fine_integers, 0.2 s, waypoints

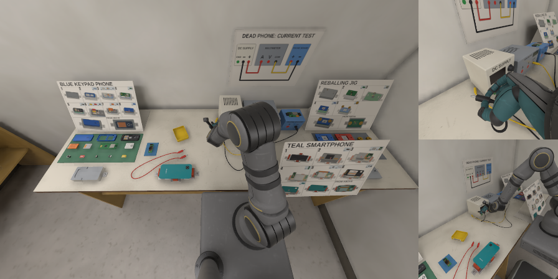R 542 130 122, 62 46 -64, 52 -85 -11, 2, tips 15 26 91, 16 45 92, 5 38 53. Base. Camera 11 159 737, 57 0 -82, 0 -100 0
54232,13047,12204,-24988,-6439,-11233,237,1456,2629,9076,1562,4496,9246,544,3758,5302,0,0,0

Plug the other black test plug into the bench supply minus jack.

52662,10592,12039,-25979,-3248,-11048,0,1752,4622,7855,2063,2497,7538,538,3756,5365,5,-17,2
